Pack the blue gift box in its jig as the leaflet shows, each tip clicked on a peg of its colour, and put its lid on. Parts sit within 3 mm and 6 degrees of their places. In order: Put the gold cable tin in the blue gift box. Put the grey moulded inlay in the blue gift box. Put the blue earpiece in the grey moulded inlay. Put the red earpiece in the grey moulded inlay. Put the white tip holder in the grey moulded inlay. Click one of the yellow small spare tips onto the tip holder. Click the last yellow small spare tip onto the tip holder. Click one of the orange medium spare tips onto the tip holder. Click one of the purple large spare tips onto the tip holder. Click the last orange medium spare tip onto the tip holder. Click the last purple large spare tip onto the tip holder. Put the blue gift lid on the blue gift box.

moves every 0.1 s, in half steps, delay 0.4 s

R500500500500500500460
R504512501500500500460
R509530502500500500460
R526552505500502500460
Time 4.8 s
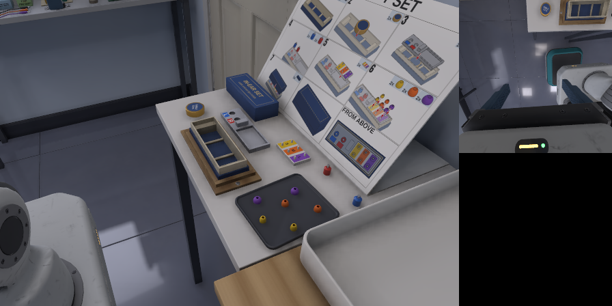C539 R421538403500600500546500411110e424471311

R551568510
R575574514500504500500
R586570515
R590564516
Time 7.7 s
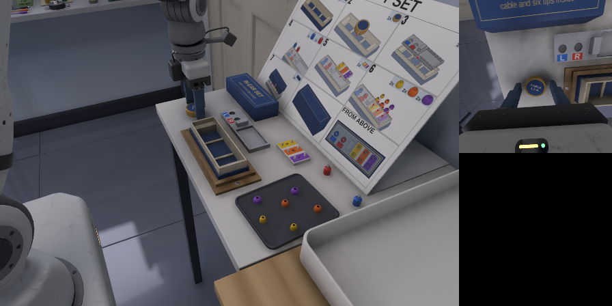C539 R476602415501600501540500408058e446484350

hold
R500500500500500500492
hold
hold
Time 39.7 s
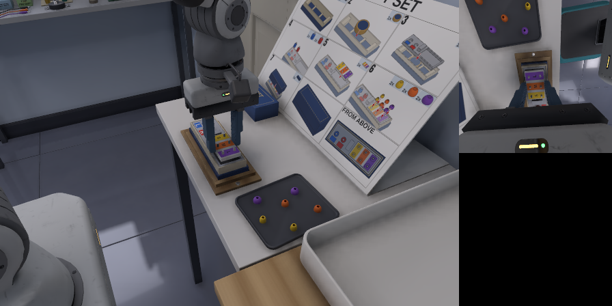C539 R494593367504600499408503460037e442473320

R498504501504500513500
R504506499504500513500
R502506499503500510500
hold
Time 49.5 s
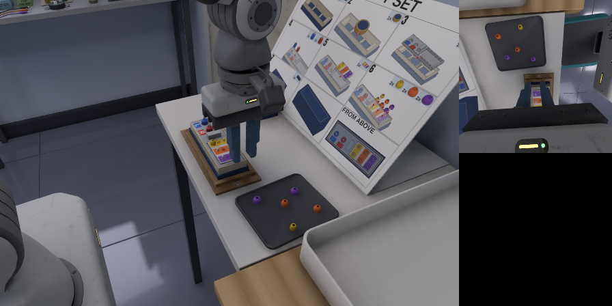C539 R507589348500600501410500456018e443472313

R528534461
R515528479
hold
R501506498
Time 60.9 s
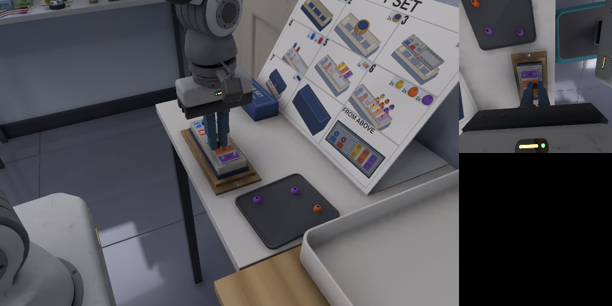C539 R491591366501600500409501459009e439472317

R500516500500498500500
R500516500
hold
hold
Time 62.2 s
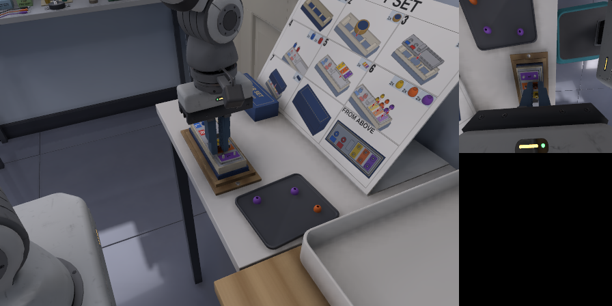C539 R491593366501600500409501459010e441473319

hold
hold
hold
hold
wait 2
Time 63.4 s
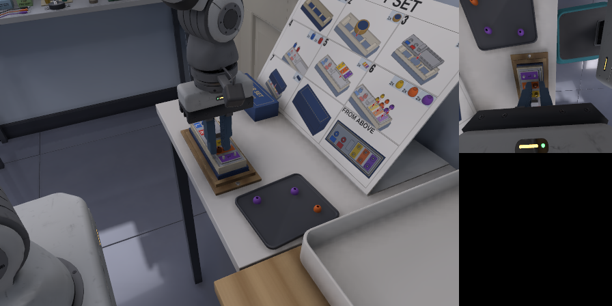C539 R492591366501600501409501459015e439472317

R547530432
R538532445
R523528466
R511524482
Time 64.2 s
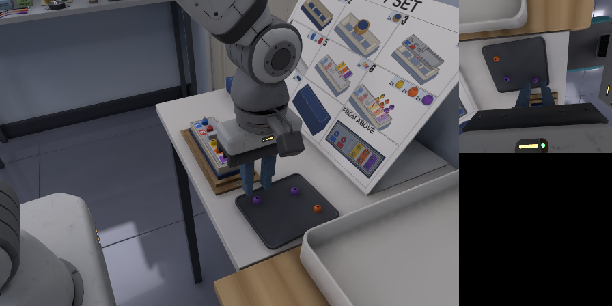C539 R507598344500600500409501459021e448474315

R500502500
R500512500
R498522501
R498524501
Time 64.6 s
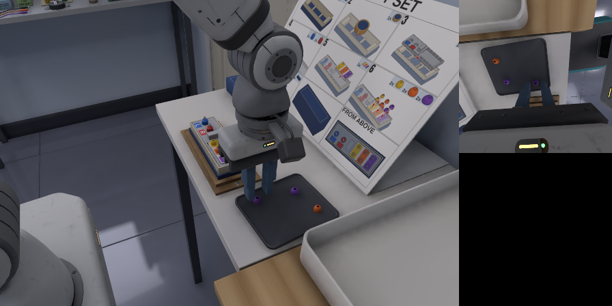C539 R507598344500600500408501460021e448474315

R499516498
R499508498
hold
hold
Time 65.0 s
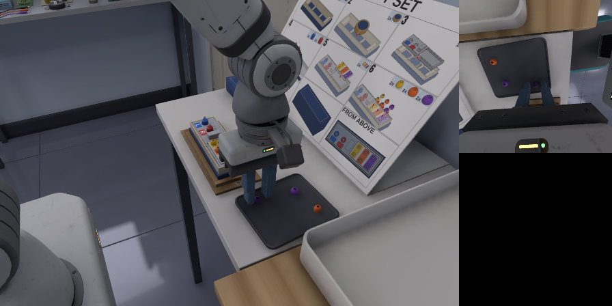C539 R507602344500600500408500460021e451475316

R500500500500500500492
hold
hold
R500498500500500500492
R500498500500500500495
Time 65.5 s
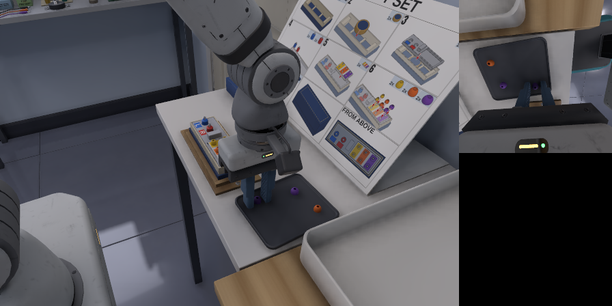C539 R507603344500600500408501460021e451475316

R500500500500500500496
hold
hold
hold
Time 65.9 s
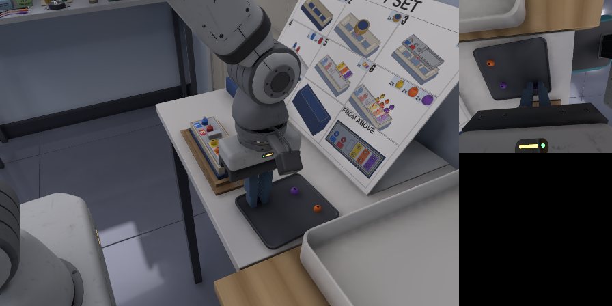C539 R507603344500600500408501460008e451475316

R500500500500500500497
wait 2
R495480506
R488460516
R471446538
R454446557
R449458567500498500500
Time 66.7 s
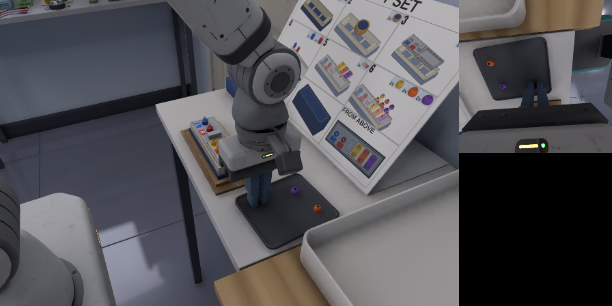C539 R507602344500600500408500460006e451475316

R451476562
R465496545
R479504529
R489506514
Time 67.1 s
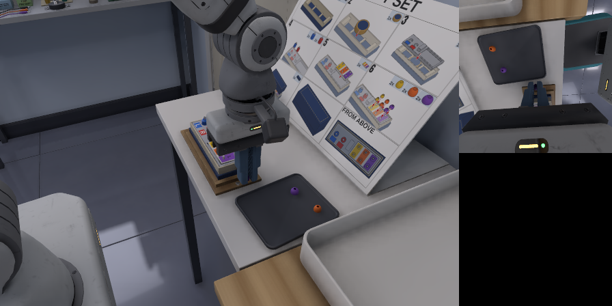C539 R500592352501600500408501460006e441472314

hold
hold
hold
R502506499
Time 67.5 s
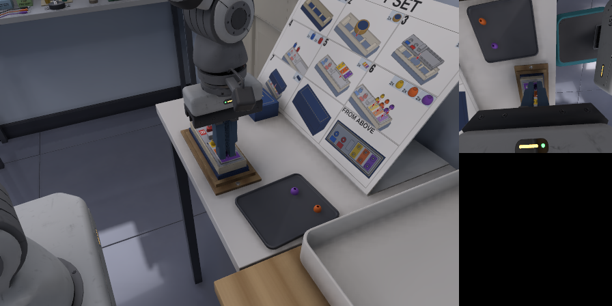C539 R494591361501600500409501459007e439472316

R502512499
R500514500
R500514500
R500514500
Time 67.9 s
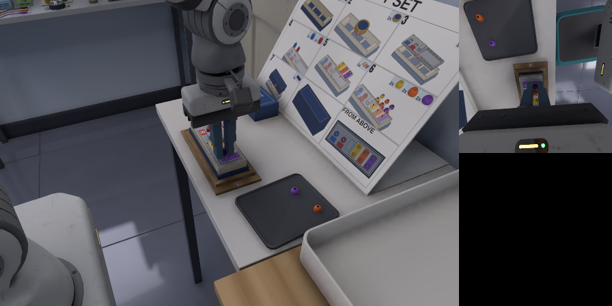C539 R494591361501600500409501459010e440472316

R500514500
hold
hold
R500500500
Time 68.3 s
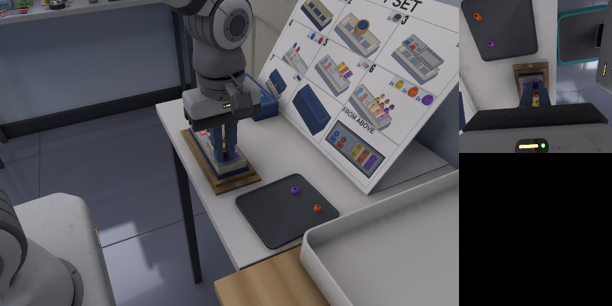C539 R494593361501600501409501459011e441473317

R500494500
R500494500
hold
hold
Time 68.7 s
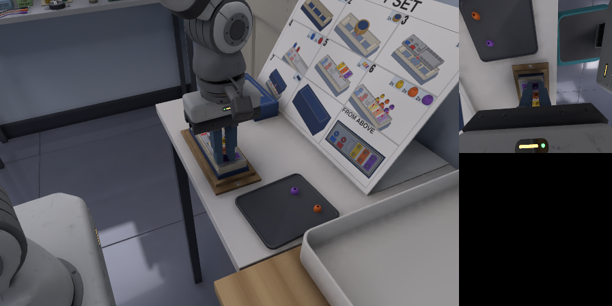C539 R494594361500600501409501459011e441473317

hold
R500502500
R500504500500500500510
R500504500500500500505
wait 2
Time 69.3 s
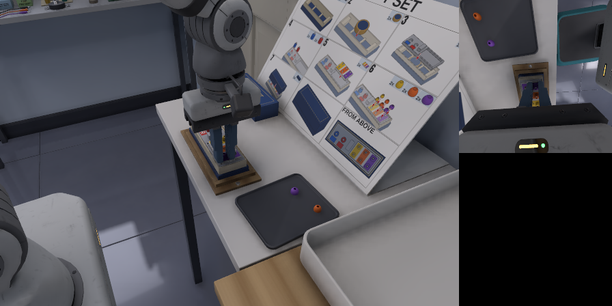C539 R494594361501600500409501459011e441473317

hold
hold
hold
hold
hold
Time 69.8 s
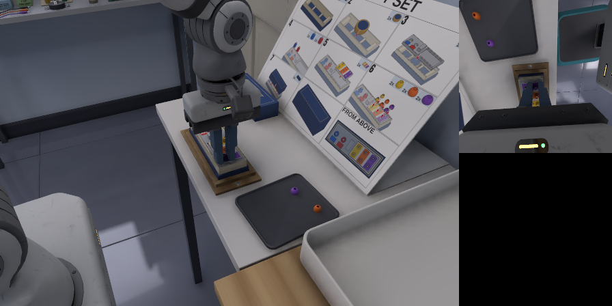C539 R494594361501600500409501459011e441473317

hold
R503482497
R512466490500498500504
R540464474500496500500
R573476456500496500500
R592494444500496500500
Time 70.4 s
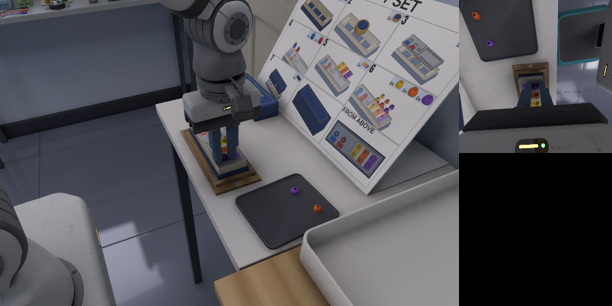C539 R494593361500600500409500459016e440473316

R597506440500494500500
R597516440
R595524441498494499500
R583532449
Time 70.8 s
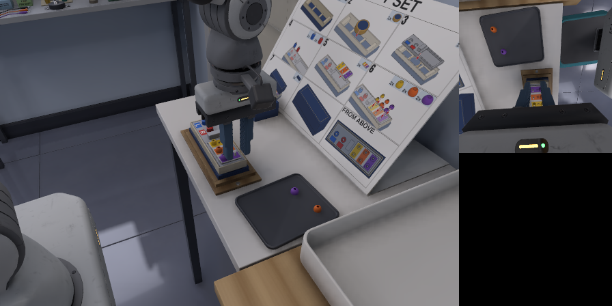C539 R504588355500600501410501457020e443473315

R567536460499496498500
R542534473
R521528486499498498500
R507516496
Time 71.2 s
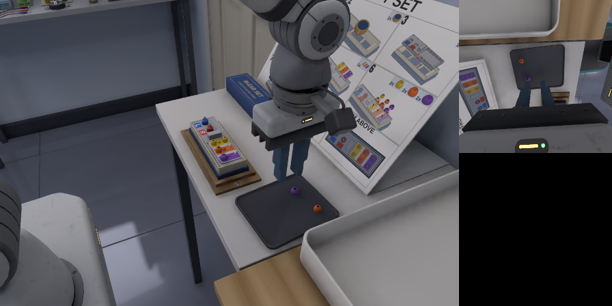C539 R525592342500600500411500454020e457477316

R502506499
hold
hold
R500512500
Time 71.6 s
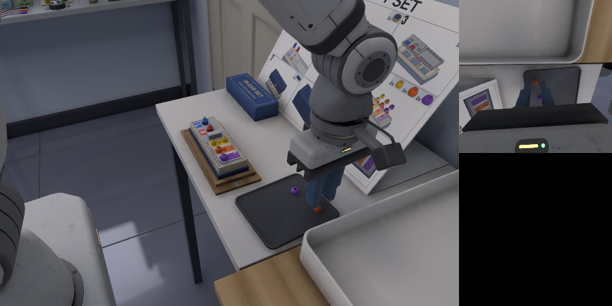C539 R531598338500600500412501453020e464479316

R500524500
R498526501
R500516500
R500508500
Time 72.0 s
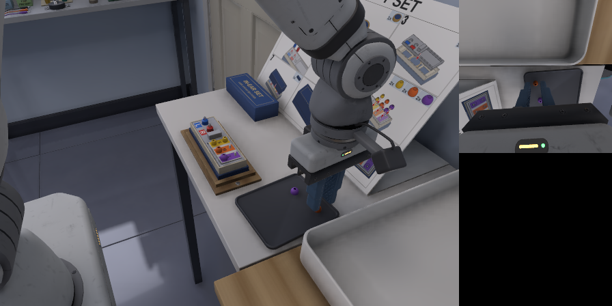C539 R531598338501600500412501453020e464479316

R500502500
hold
R500498500500500500492
R500500500
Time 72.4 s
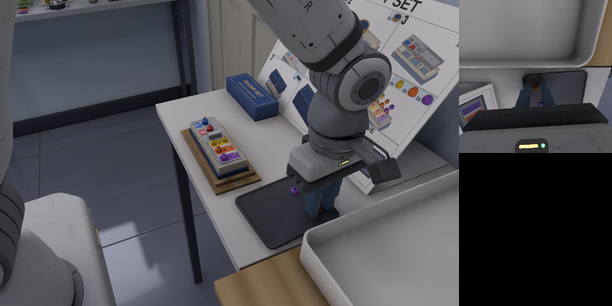C539 R531602338501600500412501453020e467481317

R500500500500500500492
R500500500500500500495
hold
R500500500500500500496
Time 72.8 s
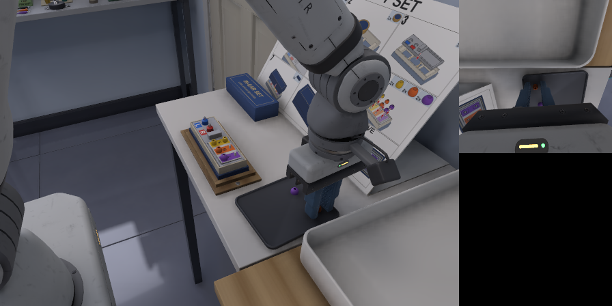C539 R531603338501600500412501453015e467481317

hold
hold
R500502500500500500497
hold
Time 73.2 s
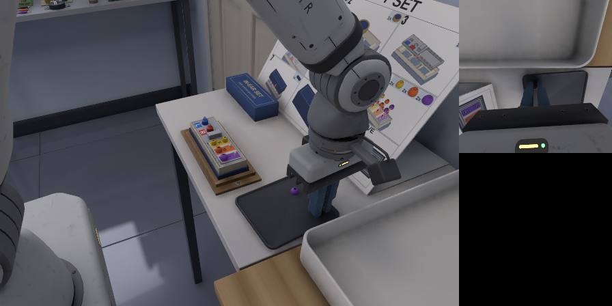C539 R531602338501600500412501453007e466480317

hold
R493482506500492500500
R485462513500484500500
R462444534500472500500
R440444553500464500500
R424452568500460500500
R417464572500460500500
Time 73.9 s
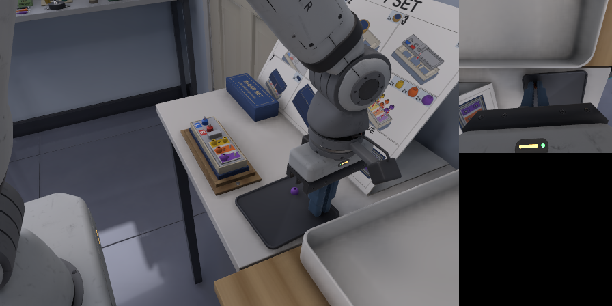C539 R531600339501600500414501449006e463479317

R416478577501458502500
R414488577501458502500
R421500571501460502500
R432508559500462500500
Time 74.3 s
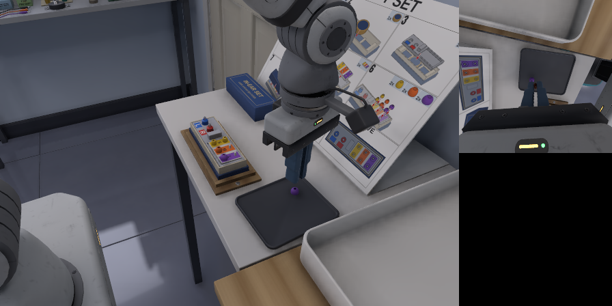C539 R518590350501600500429501430006e450475317

R453516541500470500500
R475518522501478502500
R490514509
hold
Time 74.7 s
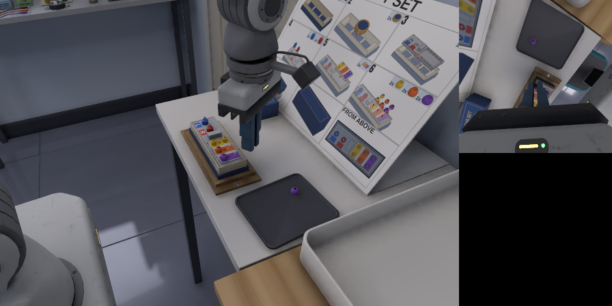C539 R501588364501600500452501412006e443473319

hold
hold
R502502499500498500500
R502506499
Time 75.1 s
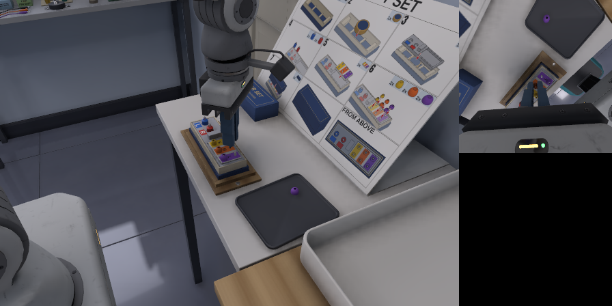C539 R496591369500600500464500407008e443474320

R500512500
R500514500
R500516500
R500516500
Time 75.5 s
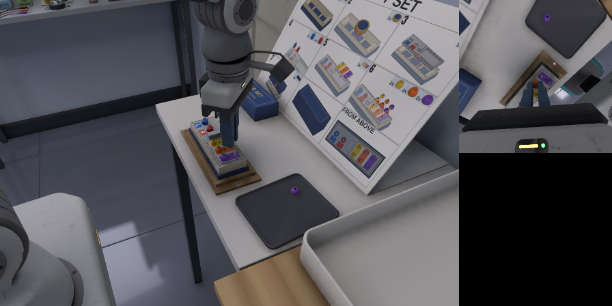C539 R496591369500600500465500406009e443474320

hold
hold
R500500500
R500494500
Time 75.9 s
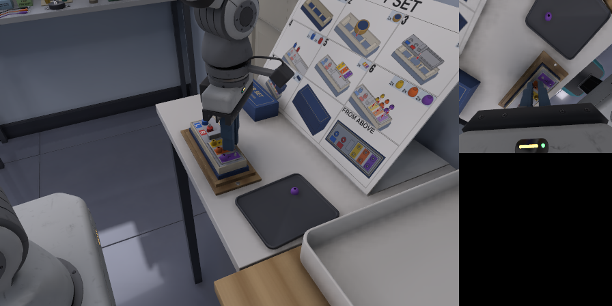C539 R496594369501600500465501406010e445474322

R500494500
hold
R500498500
hold
hold
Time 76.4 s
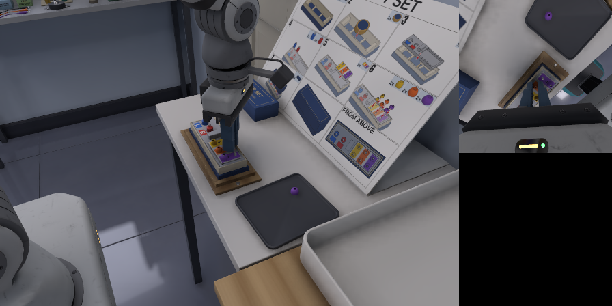C539 R496593369500600500465500406010e444474321

R500504500
R500506500500500500510
R500504500500500500505
hold
R500500500
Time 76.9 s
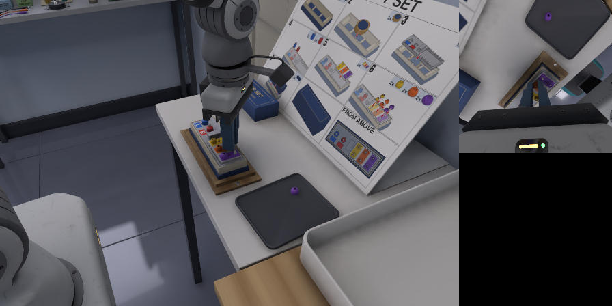C539 R496593369500600500465500406010e444474321

hold
hold
R505482496
R515468487500500500506
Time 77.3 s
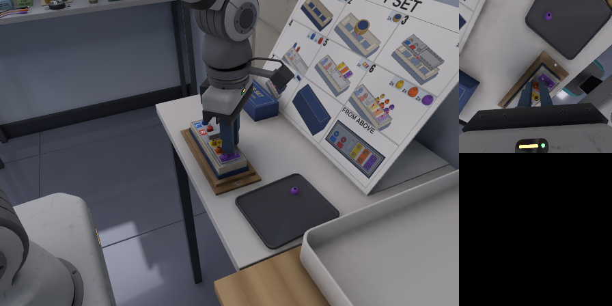C539 R496594369501600500465500406015e445474322

R544472466
R572490446500502500500
R591506434
R591518432
R580530439
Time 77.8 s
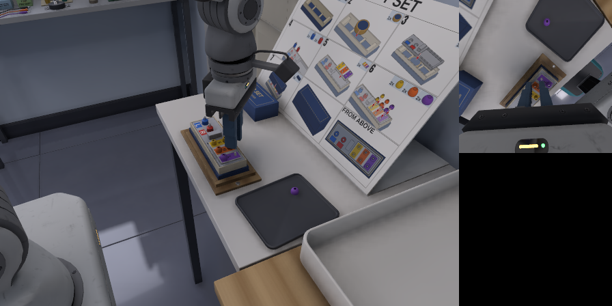C539 R500589366501600500465501406018e444474319

R567536449
R542534467
R522528483
R507516494
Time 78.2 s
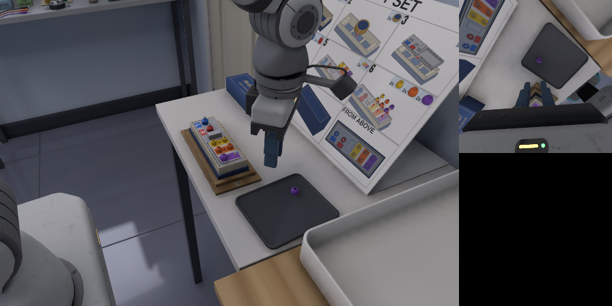C539 R518592353500600501464501407021e454476319

hold
R500500500
hold
R500502500
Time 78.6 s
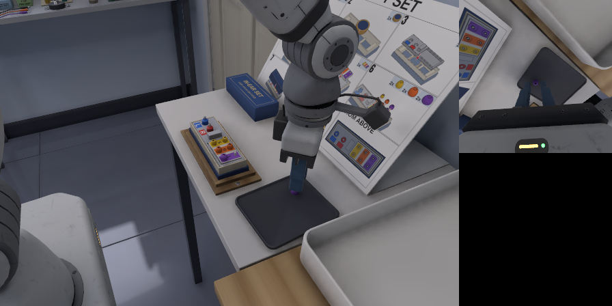C539 R524598348500600500464500407021e460478319

R500512500
R500522500
R500524500
R500516500
R500508500
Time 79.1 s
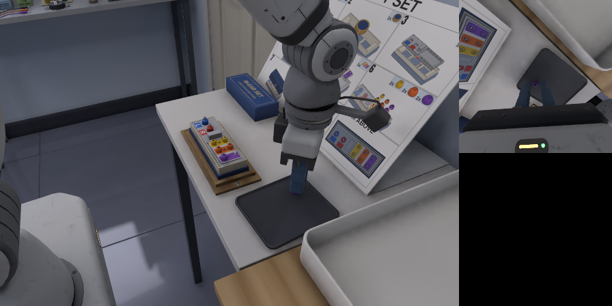C539 R524599348501600500464500407021e461479320

hold
hold
R500498500500500500492
hold
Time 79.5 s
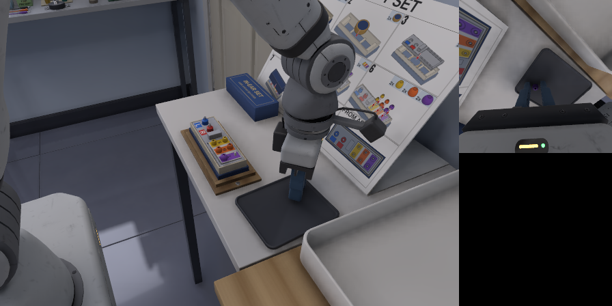C539 R524603348500600500464500407021e463480321

hold
R500500500500500500495
hold
R500500500500502500497
hold
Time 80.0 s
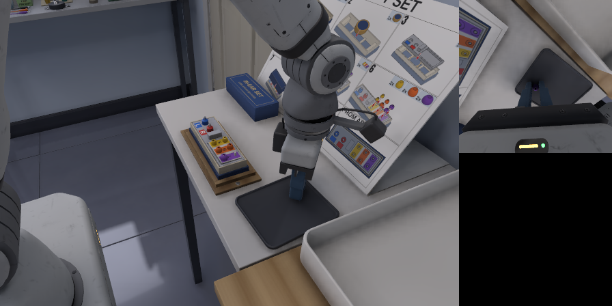C539 R524603348500600500464500407013e463480321

hold
hold
R500500500500500500497
hold
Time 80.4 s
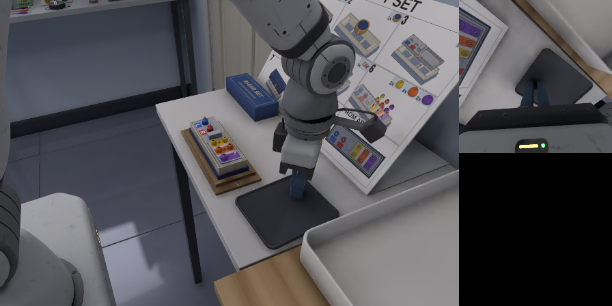C539 R524603348500600500463500407006e463480321

hold
R495482504
R486464508
R464450521
R443448533500498500500
R425456545
R418468549
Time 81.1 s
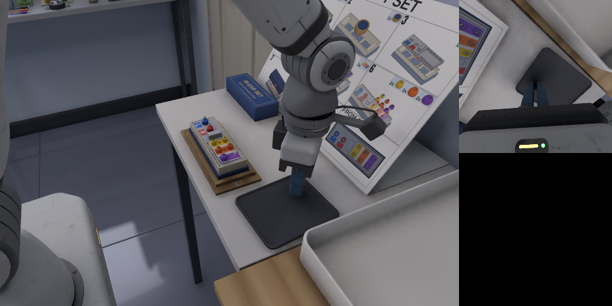C539 R523599349500600500463500407006e461479320

R424484547
R436494539
R457506525
R477512515
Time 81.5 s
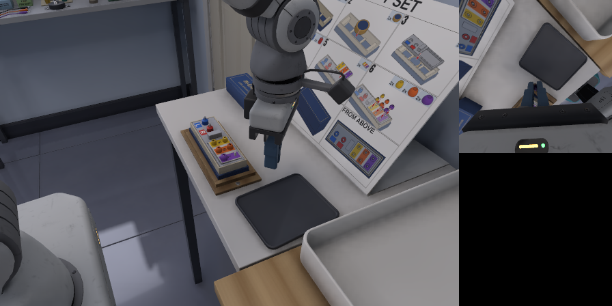C539 R507590358501600500464500407006e448474318

hold
R497504503
R500500500
hold
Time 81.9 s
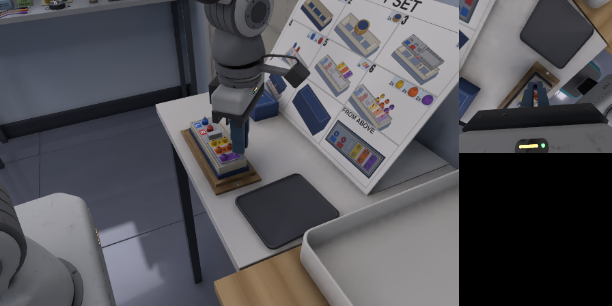C539 R500591363501600500464500407008e443473318

hold
R500502500
R499504498
R499510498499500498500
R500514500
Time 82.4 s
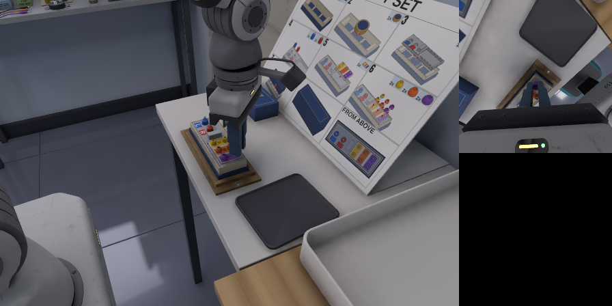C539 R500591363500600500464500407010e444473319

R500514500
R500514500
hold
hold
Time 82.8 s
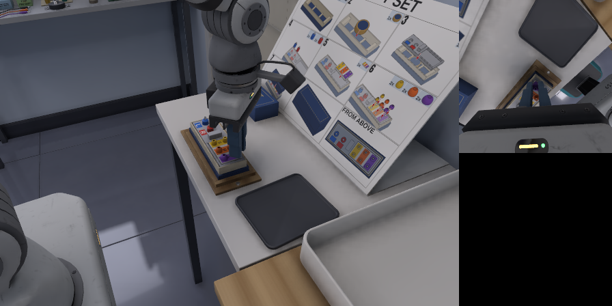C539 R500593363501600500464501407011e444474319

R500498500
R500494500
R500494500
hold
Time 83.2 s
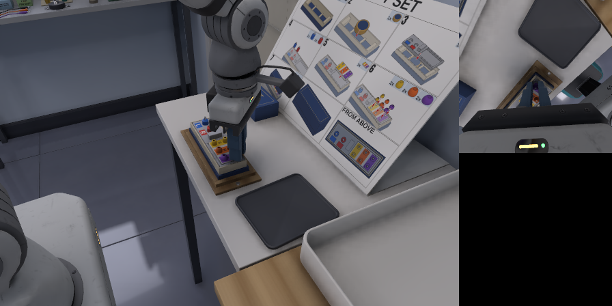C539 R500594363501600500464500407011e445474320

R500498500
hold
hold
R500502500
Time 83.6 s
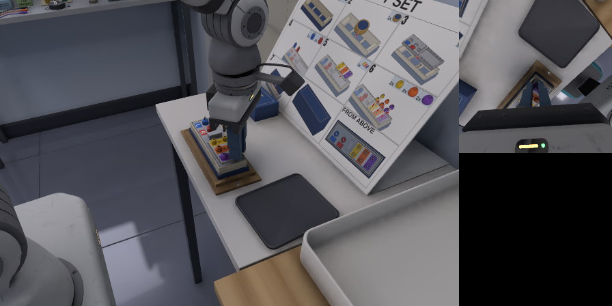C539 R500593363501600500464500407011e444474319

R500504500500500500510
R500504500500500500505
hold
hold
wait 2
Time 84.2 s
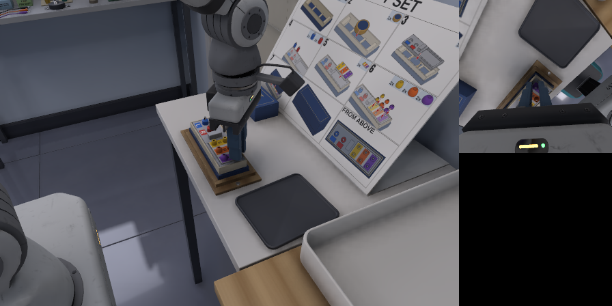C539 R500594363501600500464500407021e445474320

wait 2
R501486502500502500500
R500470508500506500540
R504464534500518500540
R511470566500530500540
R515480594501536502537
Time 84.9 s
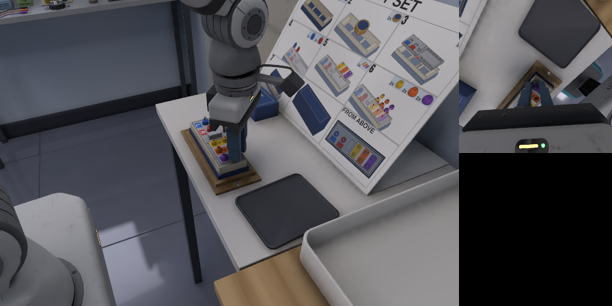C539 R500593363501600500463500407016e444474319

R516488606501536502500
R517494610500536500500
R518498611500534500500
R518502611502532499500
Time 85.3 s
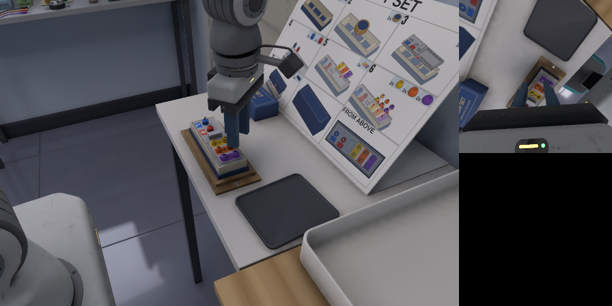C539 R501587375501600500447500415046e446475323

R518506611502532499500
R518510611502534499500
R517514608502536499500
R514520590502534499500
